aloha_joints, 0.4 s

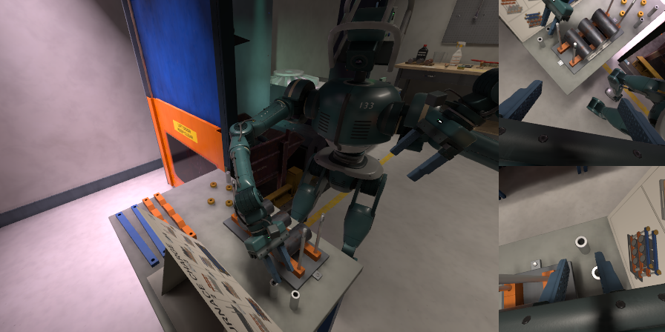R joints 78 13 -92 58 109 -49 -43, 592 51 818, 11 62 -78, 98 -21 -3, 38. L joints 65 65 -21 130 113 -100 3, 330 214 1089, 23 -47 -85, -90 -44 0, 110. Torso joints 325. Base. Camera 925 210 1369, -67 -53 -52, -61 79 -2
[1.140, 1.142, -0.361, 2.261, 1.980, -1.742, 0.051, 1.00, 1.361, 0.219, -1.605, 1.011, 1.910, -0.860, -0.755, 0.35, 0.325, 0.000, 0.000, 0.000]

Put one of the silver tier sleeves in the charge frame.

[1.141, 1.142, -0.361, 2.260, 1.980, -1.742, 0.050, 1.00, 1.337, 0.213, -1.588, 0.991, 1.914, -0.843, -0.810, 0.35, 0.325, 0.000, 0.000, 0.000]
